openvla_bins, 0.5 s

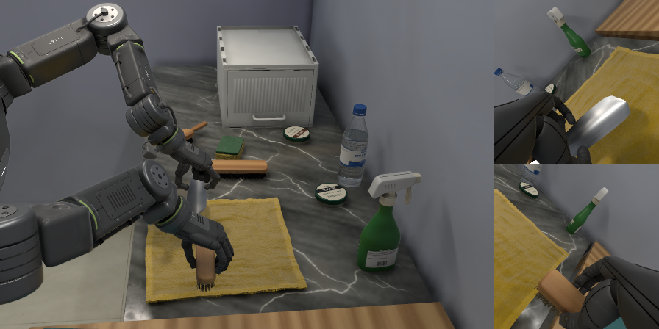R -72 173 961, -2 85 52, 99 -6 13, 29, tips 12 17 105, 17 59 106, 3 59 105, -11 58 102, -23 56 91. L -110 56 1191, -3 85 52, -100 1 -6, 21, tips 14 -16 91, 14 -62 91, 5 -37 54, -8 -35 48, -18 -35 44. Base. Camera 1530, 2 -86 -52

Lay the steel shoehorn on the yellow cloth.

128 128 128 128 128 128 43 128 128 128 128 128 128 128 128 128 128 128 128 128 128 128 141 167 109 128 121 124 20 128 128 128 128 128 128 128 128 128 128 128 128 128 128 128 128 128 128
